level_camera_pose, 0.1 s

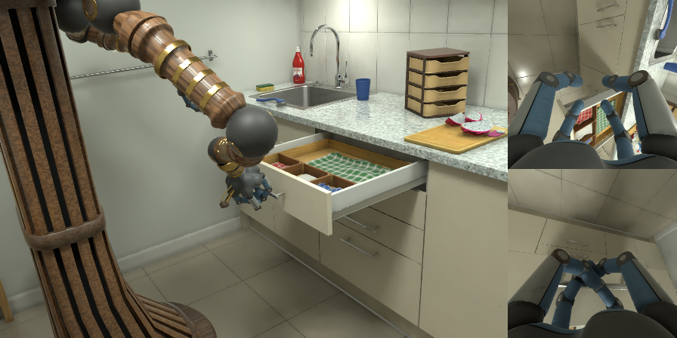R -34 641 1370, 35 84 43, -17 -39 90, 0, tips 0 3 132, -1 6 152, -13 4 152, 3 -9 154. L -223 394 1845, 48 82 31, 11 -41 91, 57, tips 0 39 179, 38 0 179, 0 -39 179, -38 0 179. Base. Camera 1413, -3 35 93, 100 8 0
R492660593535584543483461590000t500500500i500500500m500500500r500500500 L444598711548582531511459591057t500500500i500500500m500500500r500500500 B500500500

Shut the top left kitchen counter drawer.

R492661593535584542484461591016t500487524i515492377m498530372r484505371
